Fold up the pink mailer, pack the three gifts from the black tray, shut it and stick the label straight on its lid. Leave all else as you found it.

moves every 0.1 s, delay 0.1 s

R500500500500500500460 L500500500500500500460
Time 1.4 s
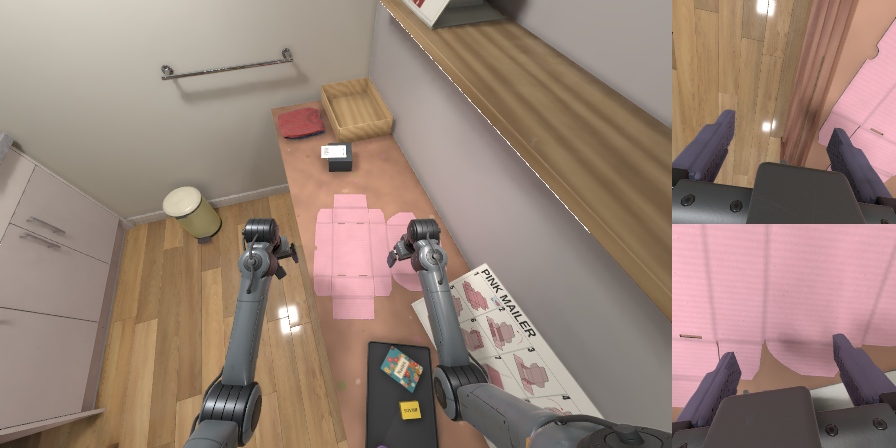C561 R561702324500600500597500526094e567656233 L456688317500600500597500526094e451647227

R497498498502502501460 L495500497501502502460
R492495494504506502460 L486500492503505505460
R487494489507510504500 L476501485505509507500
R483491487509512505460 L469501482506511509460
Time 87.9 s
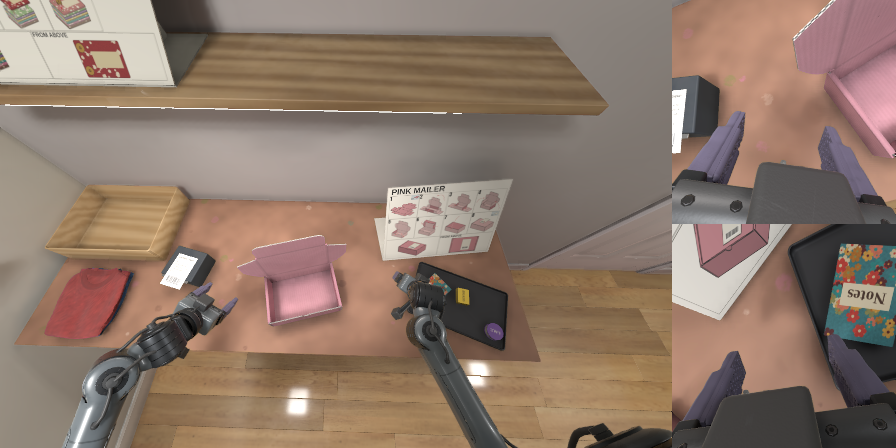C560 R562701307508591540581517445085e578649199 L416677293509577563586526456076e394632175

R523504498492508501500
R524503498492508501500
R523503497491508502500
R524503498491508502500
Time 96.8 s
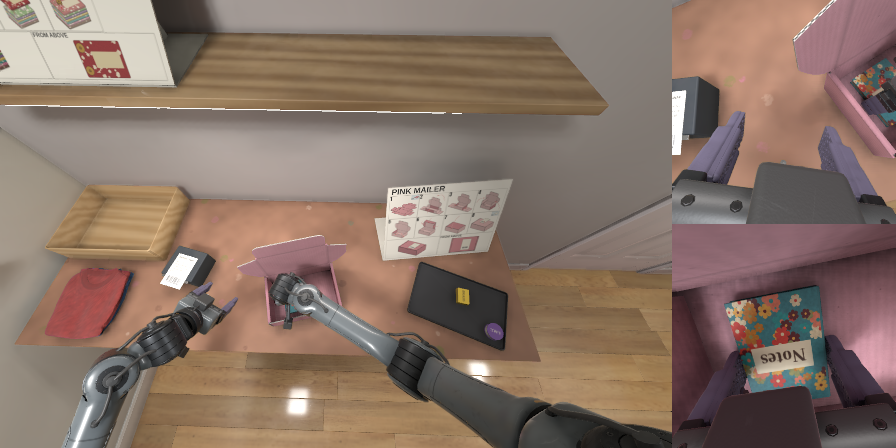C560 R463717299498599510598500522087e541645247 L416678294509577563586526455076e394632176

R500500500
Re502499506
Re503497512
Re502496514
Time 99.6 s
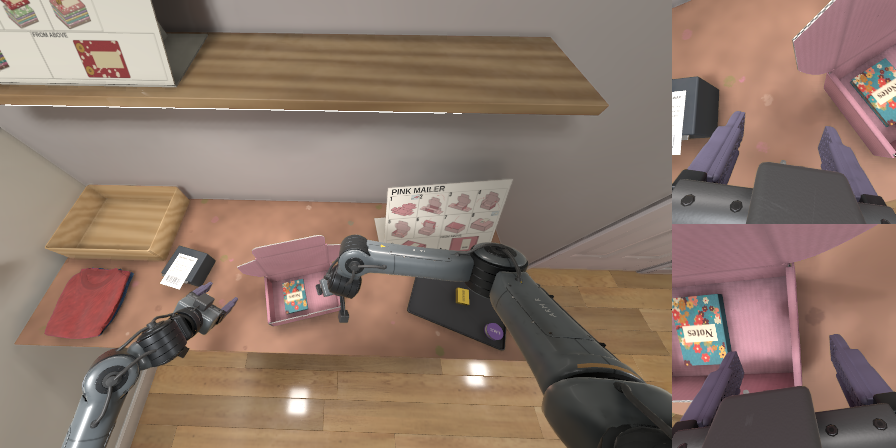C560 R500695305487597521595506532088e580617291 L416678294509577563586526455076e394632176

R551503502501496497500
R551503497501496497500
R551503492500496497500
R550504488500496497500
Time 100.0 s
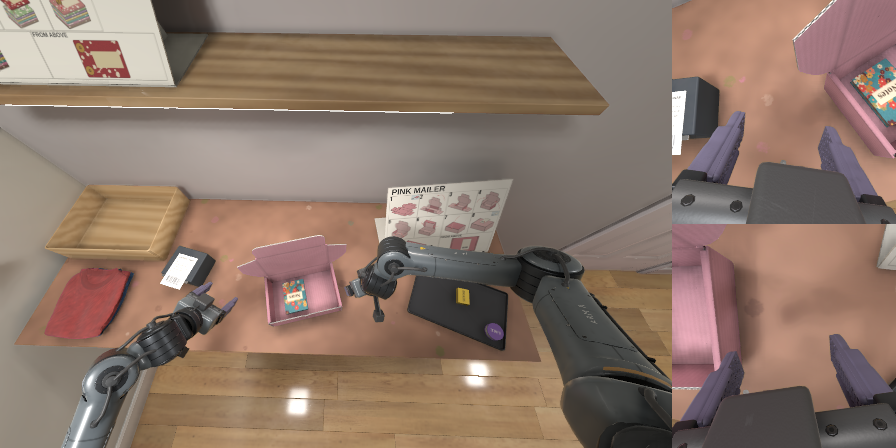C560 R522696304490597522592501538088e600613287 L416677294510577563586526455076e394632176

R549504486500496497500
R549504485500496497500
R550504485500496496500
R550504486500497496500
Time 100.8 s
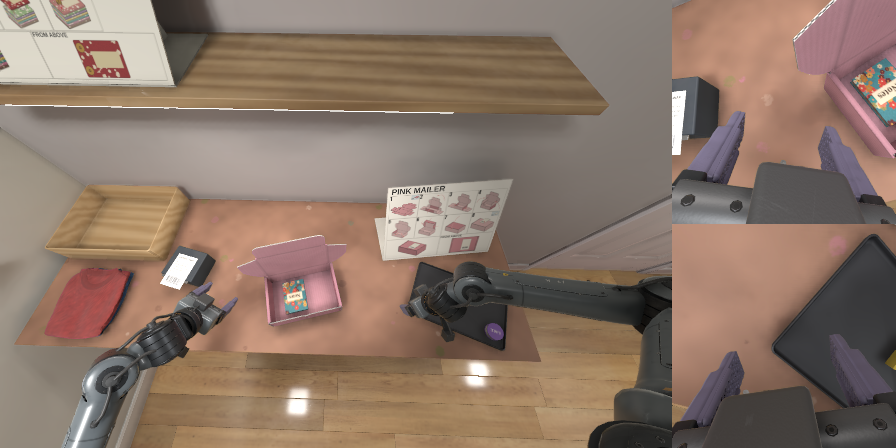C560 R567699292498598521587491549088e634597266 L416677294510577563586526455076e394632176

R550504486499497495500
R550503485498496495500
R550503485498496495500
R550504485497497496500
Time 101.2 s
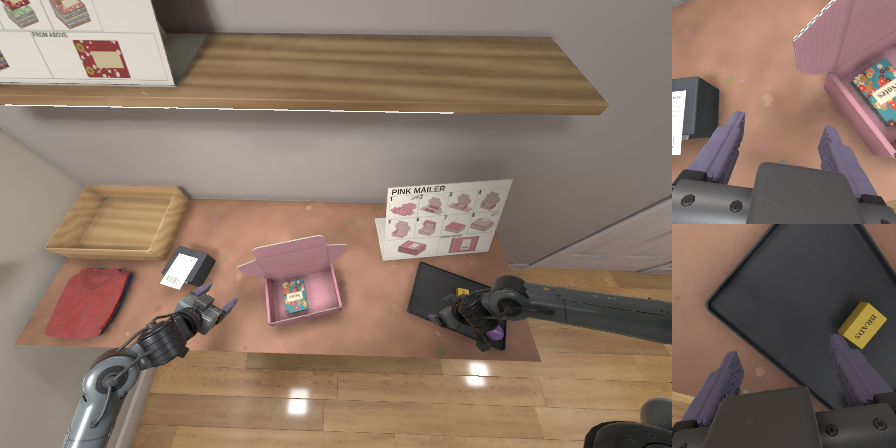C560 R589701285505598519583486554088e643585256 L416677294510577563586526455076e394632176

R550504485496497497500
R549504484494496499500
R548504484492496501500
R548504484492497502500
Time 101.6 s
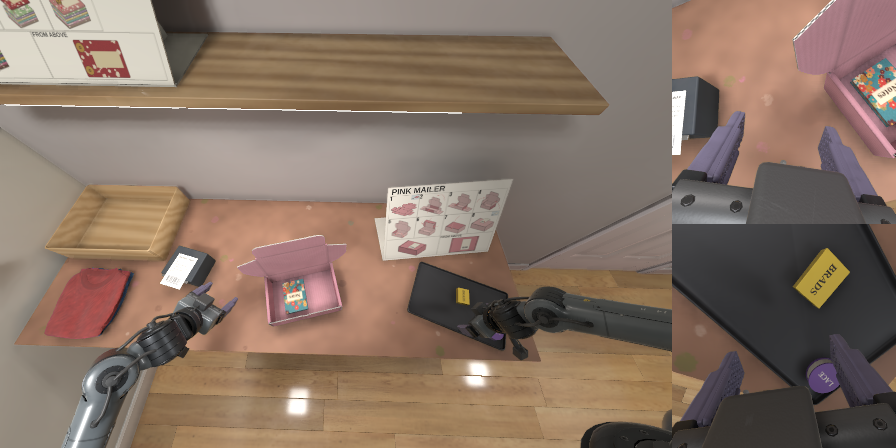C560 R611703278507599512579487559088e647574249 L416677294509577563586526455076e394632176

R544503485493497504500
R536502487493497505500
R525502492495498504500
R511501497
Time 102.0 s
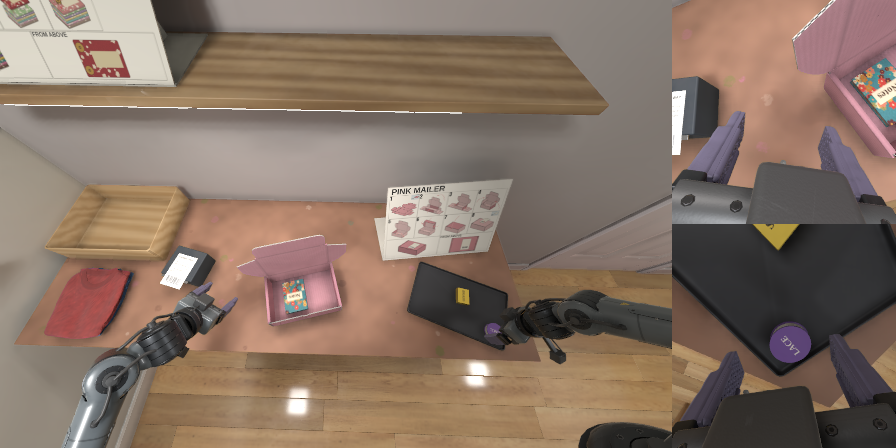C560 R628704272501600501577499564088e649567245 L416677294509577563586526455076e393632176

hold
hold
hold
R500502499500496500470
R500505499500492500500
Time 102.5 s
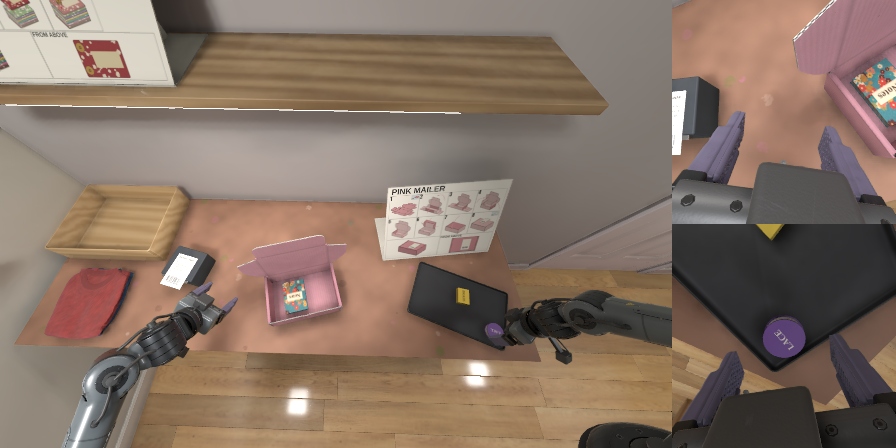C560 R630704271500600500577500564088e649566244 L416677294509577563586526455076e394632176

R500508499500488500500
R500509500500486500500
R501509500500485500500
R501508500500485500500
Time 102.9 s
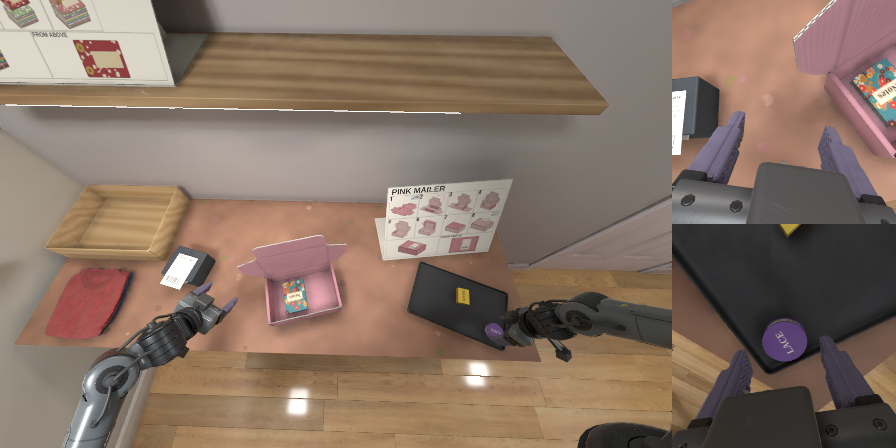C560 R630707271500600500565500576062e648569246 L416677294509577563586526455076e394632176

R501508500500485500500
R501509500500486500500
R500508499500488500500
R500506499500490500500
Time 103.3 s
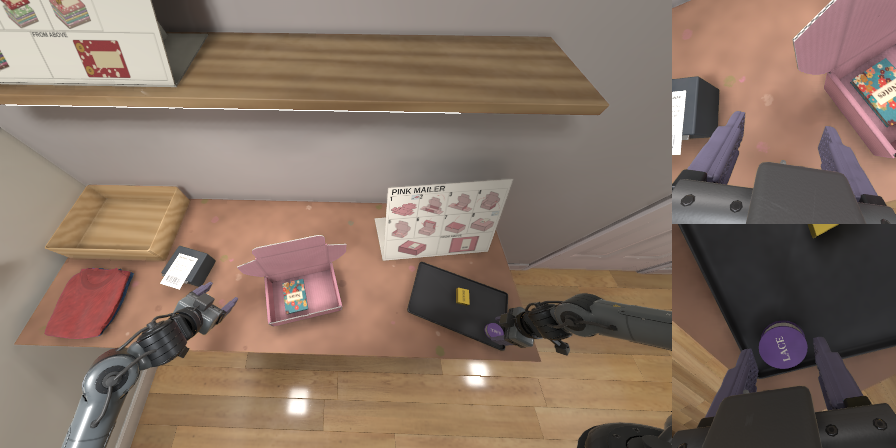C560 R630711271500600500546500589058e648572247 L416677294509577563586526455076e394632176

hold
hold
hold
R500506500
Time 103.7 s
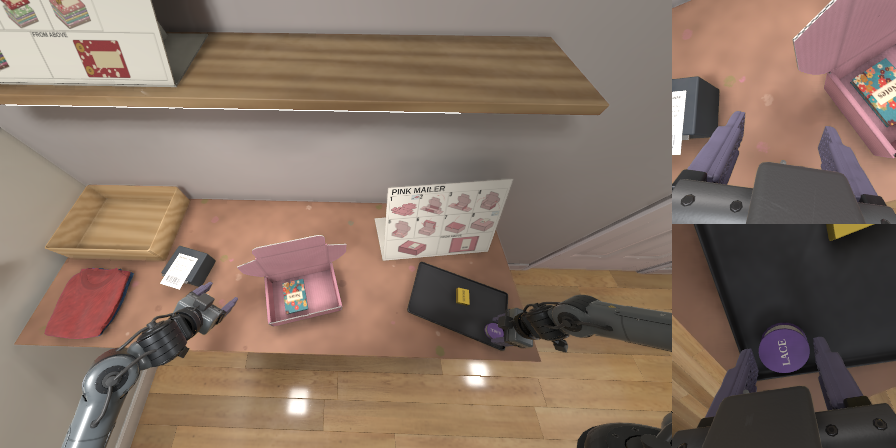C560 R630713271500600500538500593058e648573247 L416677294509577563586526455076e394632176

R500511500
R499511500
R501508500
R500505500
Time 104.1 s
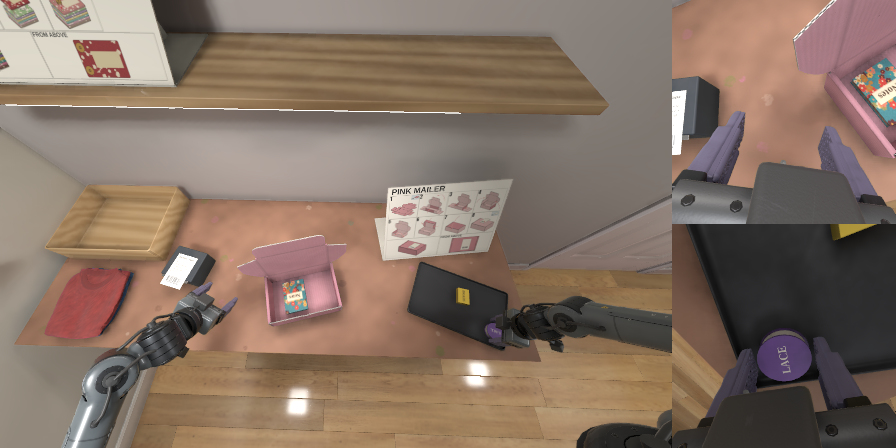C560 R630716271500600500538500592058e647576248 L416677294509577563586526455076e394632176

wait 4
R500500500500500500497
hold
hold
hold
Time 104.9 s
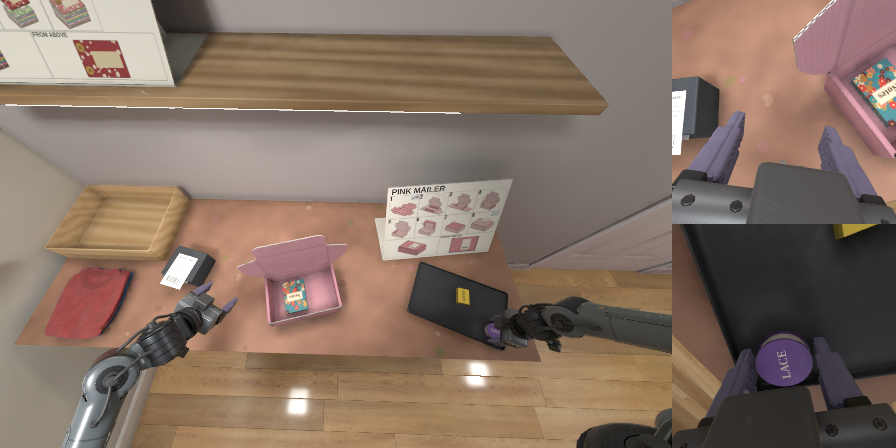C560 R630717271500600500538500592058e647577249 L416677294509577563586526455076e394632176

R500500500500500500497
hold
R500500500500500500497
hold
hold
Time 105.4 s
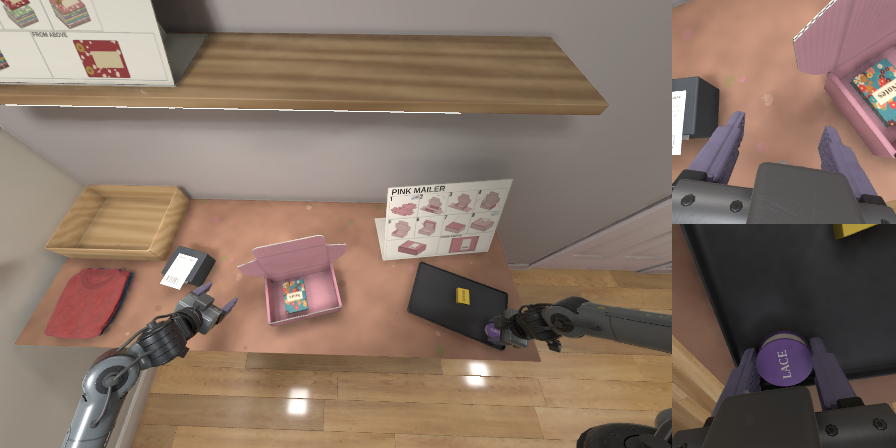C560 R630717271500600500538500592051e647577249 L416677294509577563586526455076e394632176

R500500500500500500497
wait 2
R500486500
R499473500
R493466503500501500500
R481467507501503500500
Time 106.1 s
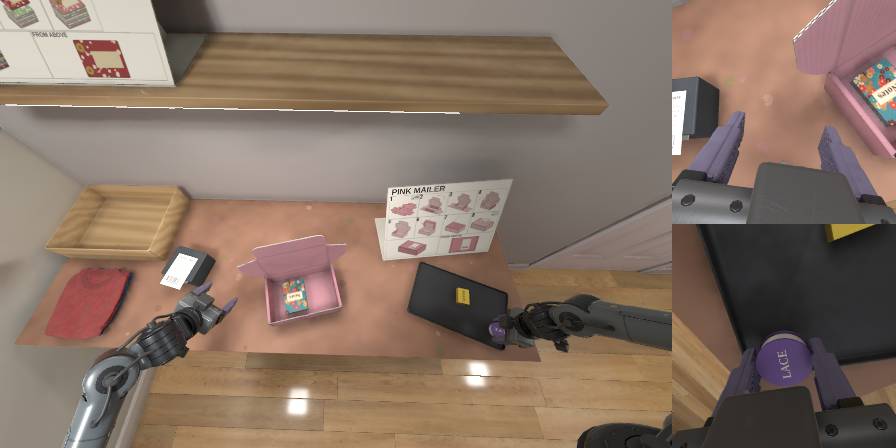C560 R630710271500600500538500592051e648572247 L416677294509577563586526455076e394632176

R468478511503506498500
R458491515505509497500
R452496517507510498500
R451497518508510498500
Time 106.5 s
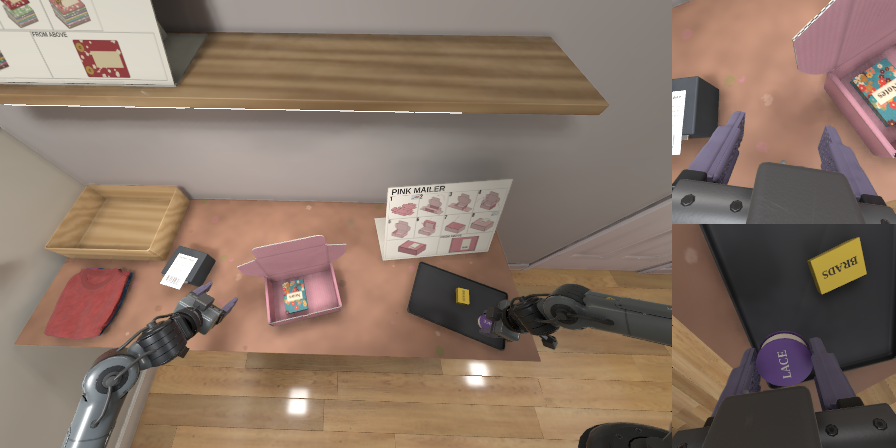C560 R614701277503600506548493588051e648569246 L416677294509577563586526455076e394632176

R451497518509509499500
R450497518509509501500
R451496517507509503500e490524518
R450496517504509505500
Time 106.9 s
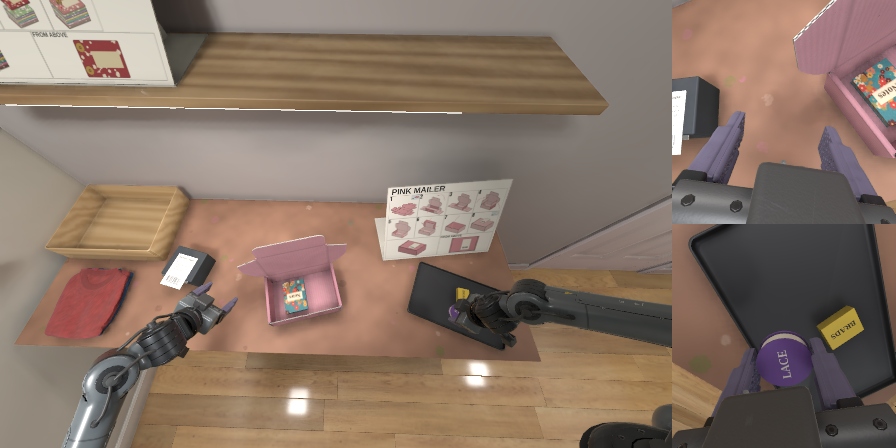C560 R593700284505598518560483578051e646579252 L416677294509577563586526455076e394632176

R449496518503509506500
R450498515502509507500
R450497515501509507500
R450497516501509506500
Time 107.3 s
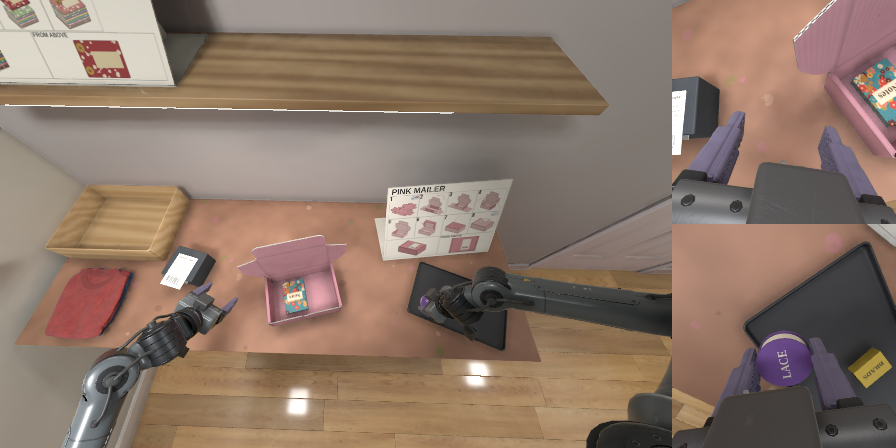C560 R571698292498598522572486568051e639591261 L416678294509577563586526455076e394632176

R449497516501509506500
R450497516500510506500
R451496516500510505500
R450496516500509505500e462521525
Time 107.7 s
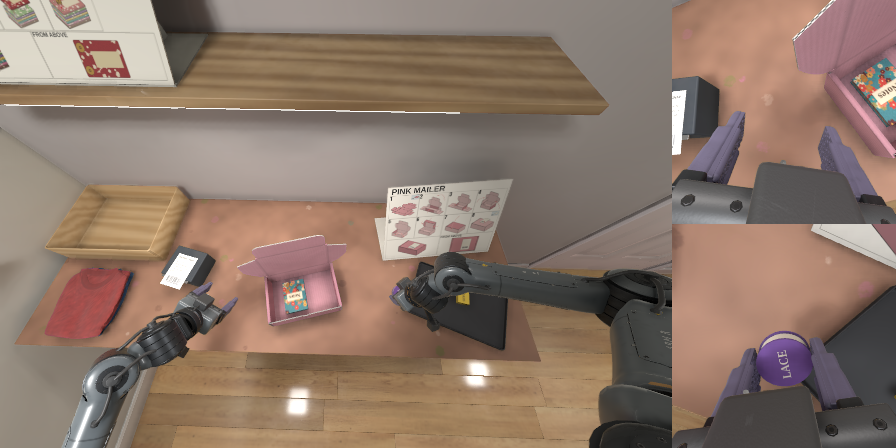C560 R549697299493597524582492557051e627603271 L416678294509577563586526455076e394632176

R450496516500509505500e460518524
R451497516499509504500e458517521
R451497514499509504500e457516518
R449496514499509504500
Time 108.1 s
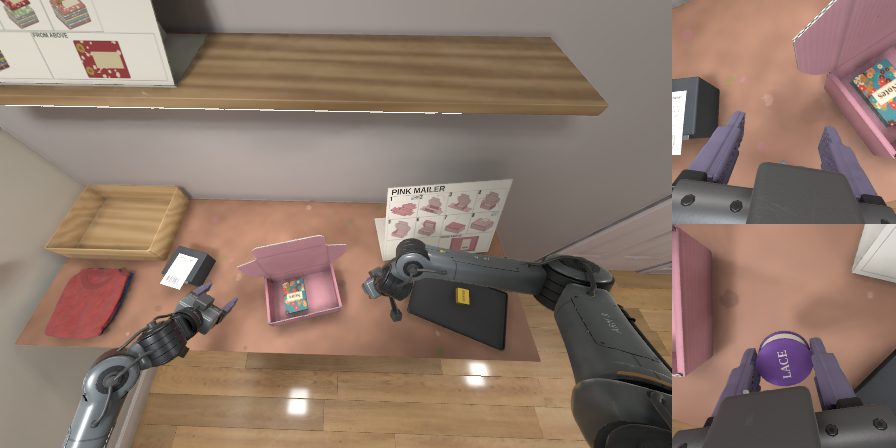C560 R526695306489597524589499545051e610612282 L416678294509577563586526455076e394632176

R449496511499509504500
R449497507499508503500
R449497503497507501500
R449498501495507499500e441502512
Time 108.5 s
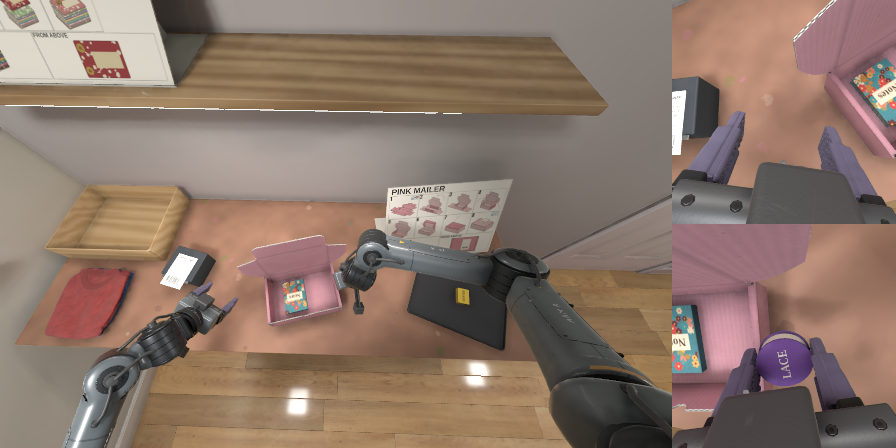C560 R504694310488596523594504533051e589618288 L416678294509577563586526455076e394632176

R452501501494507498500e440492514
R460508501494506497500e445491509
R475523500495504496500
R488538499495502495500
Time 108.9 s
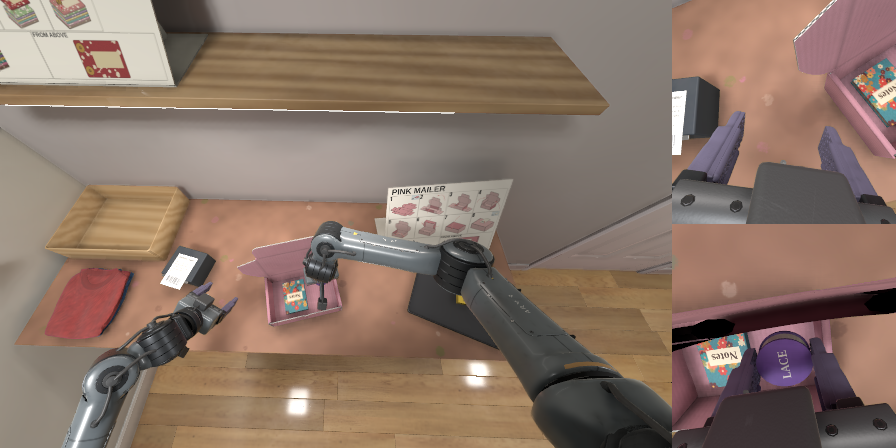C560 R485696311493599516597503523051e564616293 L416677294509577563586526455076e394632176

R497545498
R500543500
R502530500
R501515500
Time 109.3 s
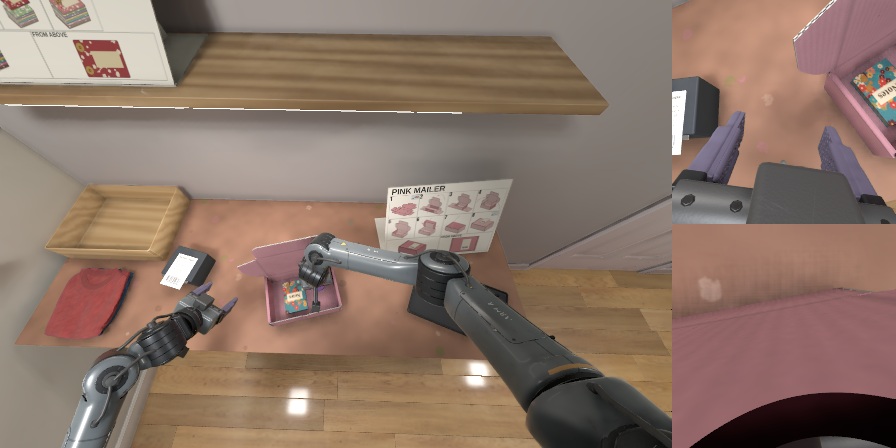C560 R483715310498599512598500522051e554621288 L416677293509577563586526455076e394632176

R500506501
R501502500
hold
hold
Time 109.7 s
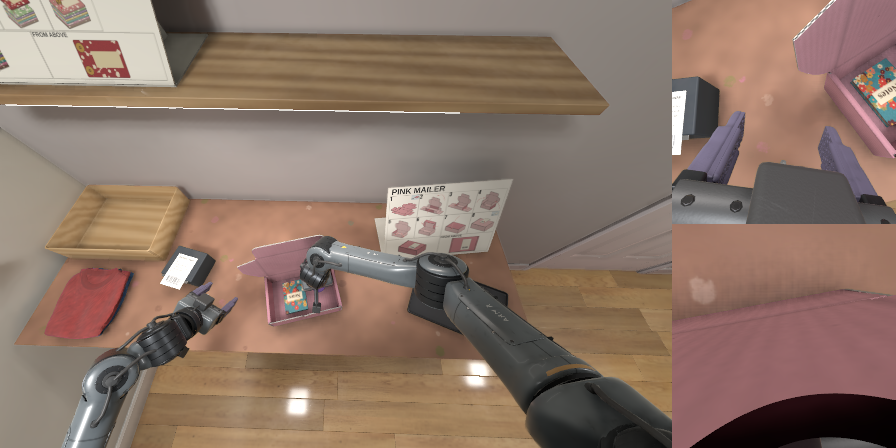C560 R483717310497599512598500522051e554622287 L416677294509577563586526455076e394632176

R501501500500500500511
hold
hold
hold
hold
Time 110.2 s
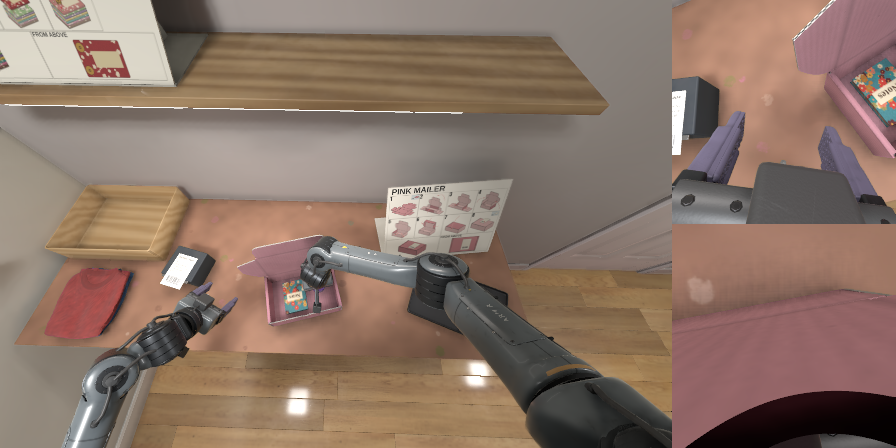C560 R483717310497599512598500522062e554622287 L416677294509577563586526455076e394632176

hold
R500492500
R500479500
R499466501
R500457500
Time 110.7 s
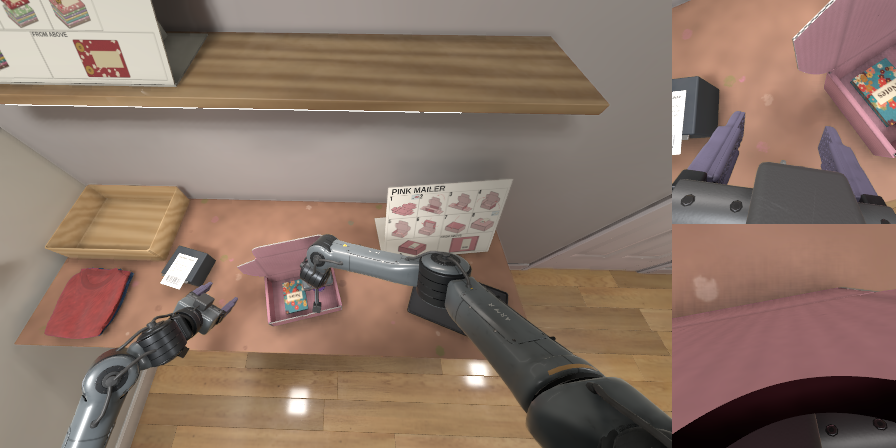C560 R483713310497599512598500522062e555621288 L416677294509577563586526455076e394632176

R507458499501501501500e513487511
R518467499503502503500e528490510
R533481497505503504500e543497504
R543494495506505504500
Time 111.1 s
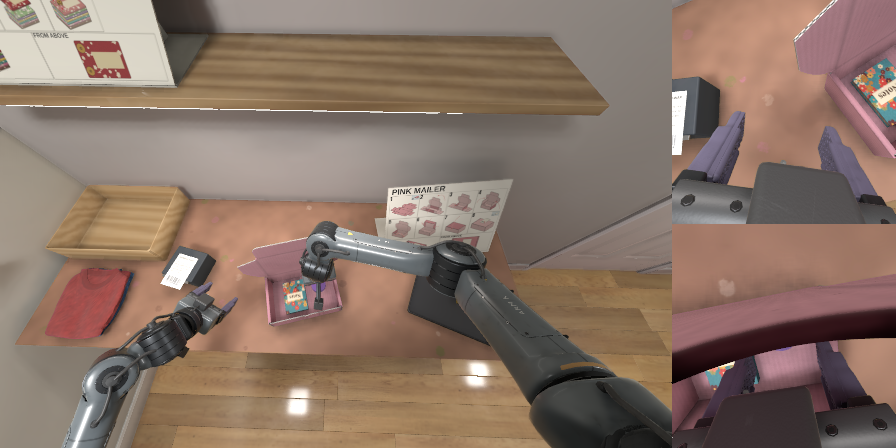C560 R487696310495599515598502521062e562617292 L416677294509577563586526455076e394632176

R549502494506506504500
R551505494506505504500
R551505495505505503500
R552504495503505501500
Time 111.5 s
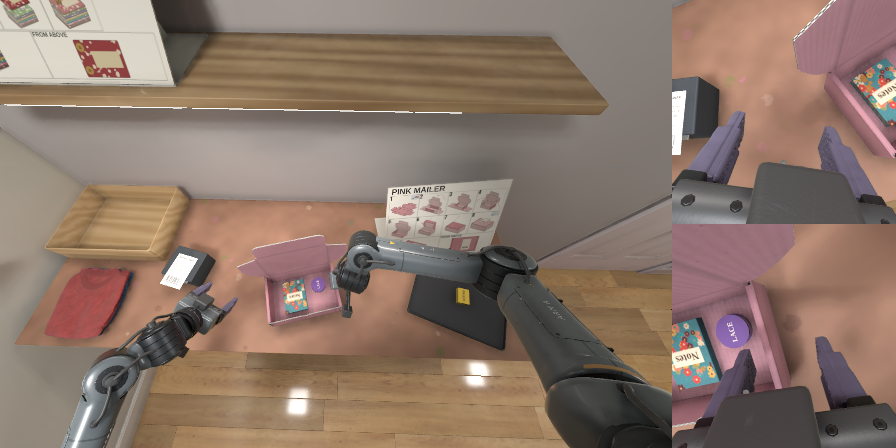C560 R507695308490596525599507514062e588618289 L416677294510577563586526455076e394632176

R552504496501505499500
R553505497500506498500e543484485
R553505497501506498500e542481483
R553505497501505498500e541481480
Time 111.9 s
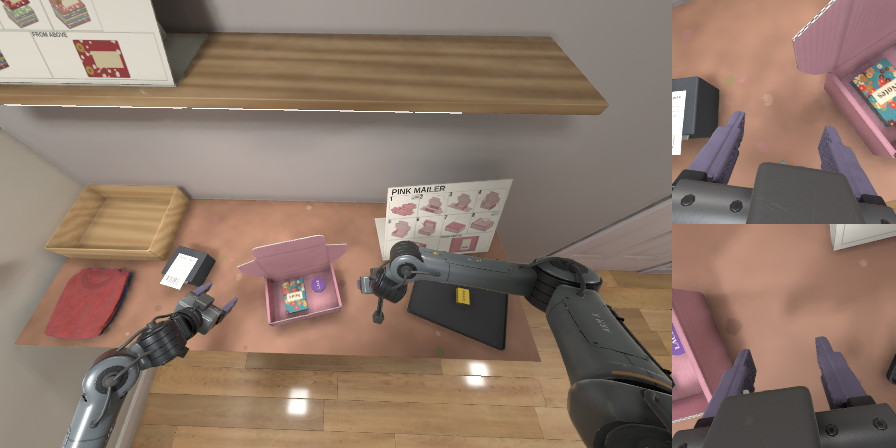C560 R530696306493596528600506506062e609613281 L416677294509577563586526455076e394632176

R552505496500505498500e539479480
R552504497500506498500
R553504498501506498500
R553505497501505498500
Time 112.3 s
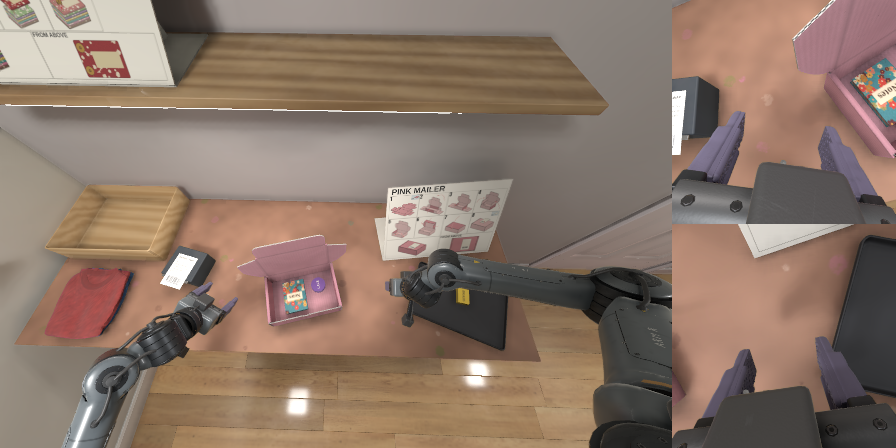C560 R554698304498596529600503497062e626604272 L416678294509577563586526455076e394632176

R553504497500505498500
R552504497500505498500
R553505496498506498500
R553505495495506499500
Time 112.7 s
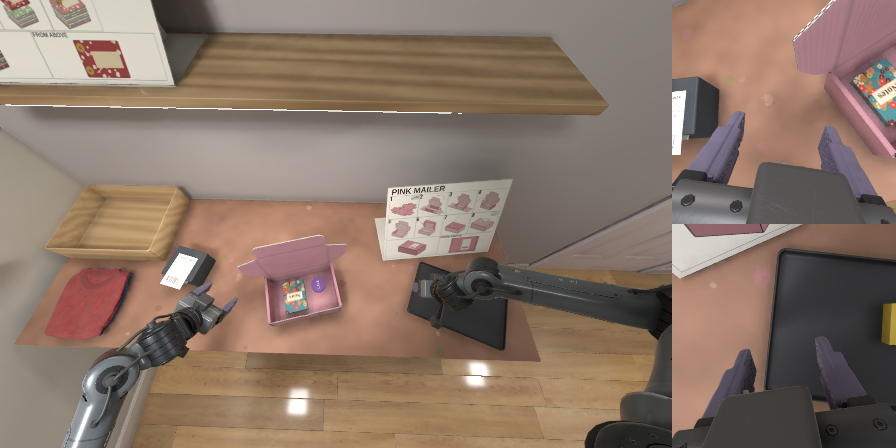C560 R577700303503595530599500489062e638593262 L416678294510577563586526455076e394632176

R552504496493505500500
R552505495493505501500
R546504495493505502500
R538503496493504503500
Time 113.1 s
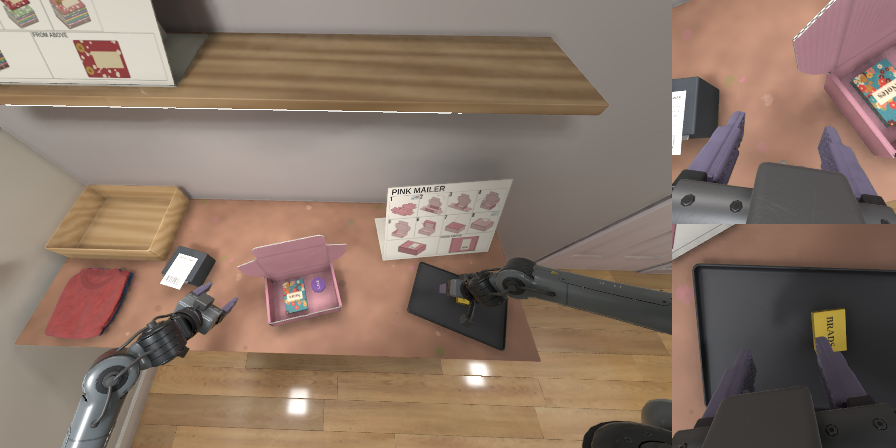C560 R600703301506598521598498481062e644583255 L416678294509577563586526455076e394632176

R525502497495503503500
R510501498
hold
hold
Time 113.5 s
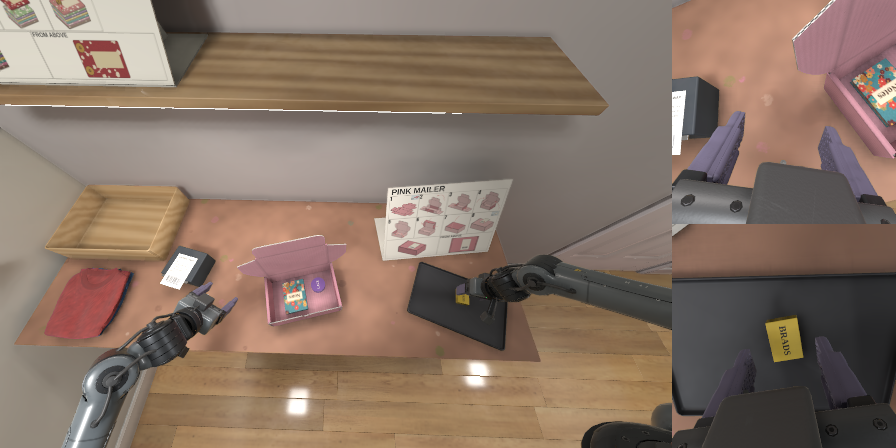C560 R612704299503599514597501477062e645579253 L416678294509577563586526455076e394632176

R500500501
R500506501500500500489
R500516500
R500523499
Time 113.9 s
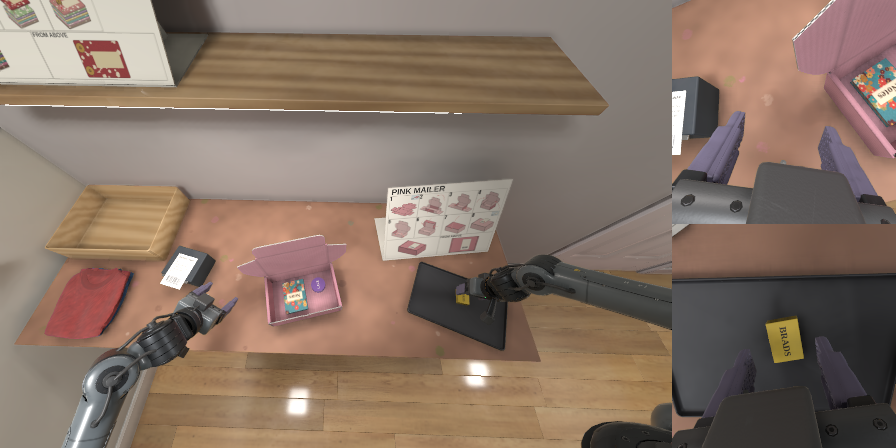C560 R612705300503599514597500477062e645580253 L416678294509577563586526455076e394632176

R500524500
R500521500
R500516500
R500510499
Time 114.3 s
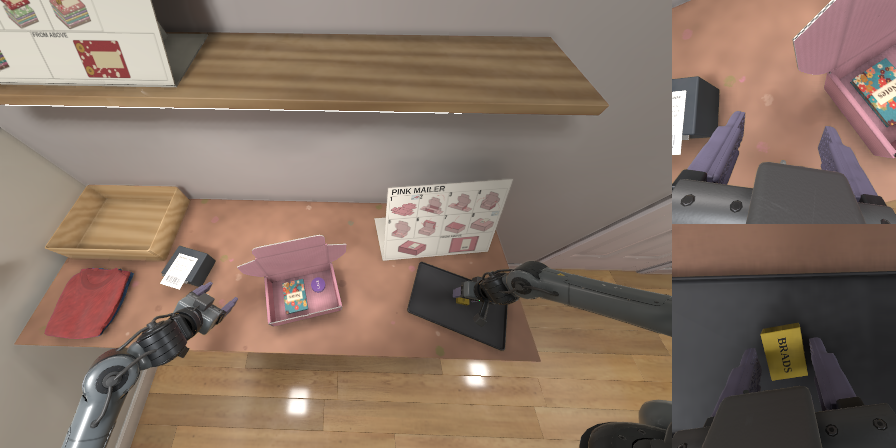C560 R611714300503599513597501477051e643587255 L416678294509577563586526455076e394632176

hold
hold
hold
hold
R500500500500500500497
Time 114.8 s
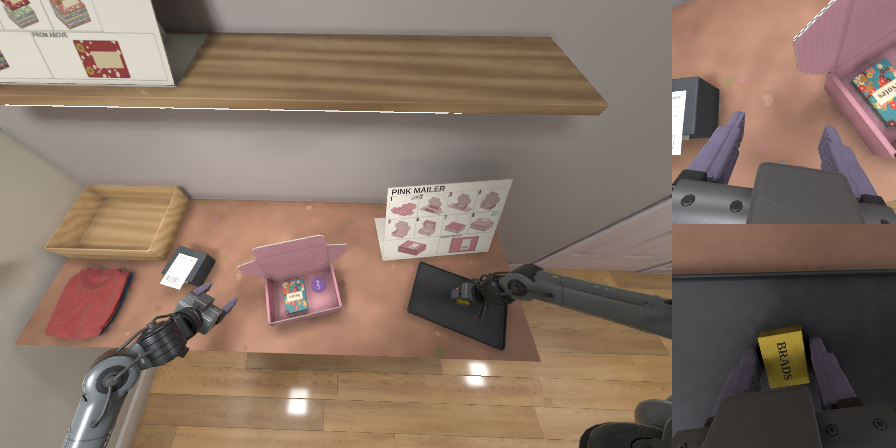C560 R611717299503599514597500477051e642589256 L416678294509577563586526455076e394632176

hold
hold
hold
R500500500500500500497
hold
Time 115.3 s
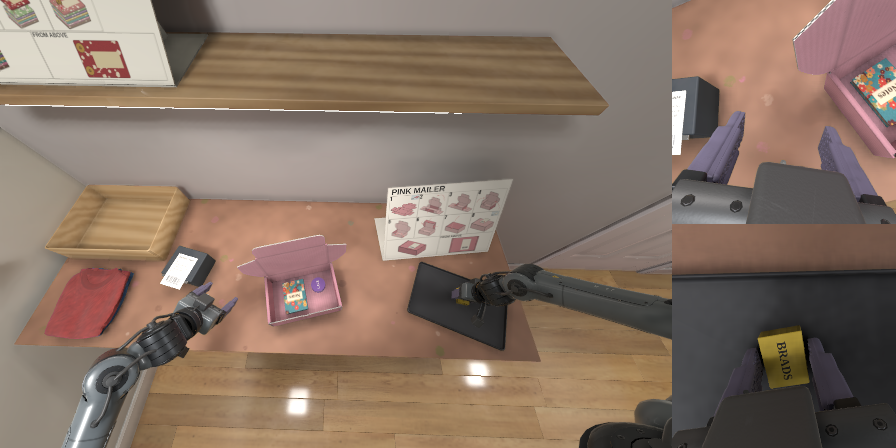C560 R611717299503599514597500477045e642589256 L416678294509577563586526455076e394632176

R500500500500500500497
hold
R500500500500500500497
hold
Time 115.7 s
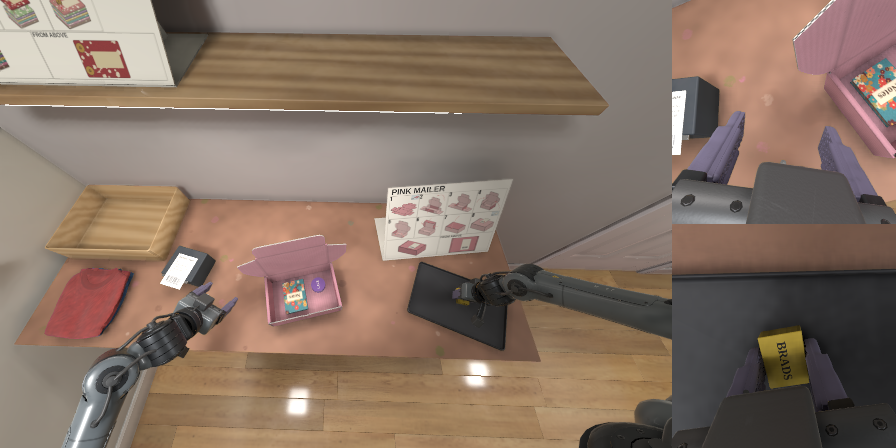C560 R611717299503599514597500477039e642589256 L416678294509577563586526455076e394632176

R500500500500500500497
hold
R500500500500500500497
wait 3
R500486500
R498472500500499500500
R491466501500498500500
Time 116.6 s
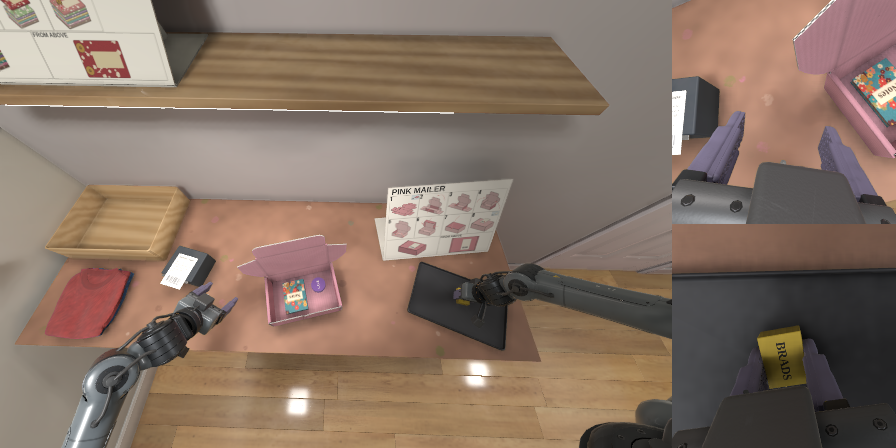C560 R611715299503599513597500477037e643587255 L416678293509577563586526455076e394632176

R479467501500497500500
R464477502502496499500
R454489502505495498500
R447496502507494498500e489518516
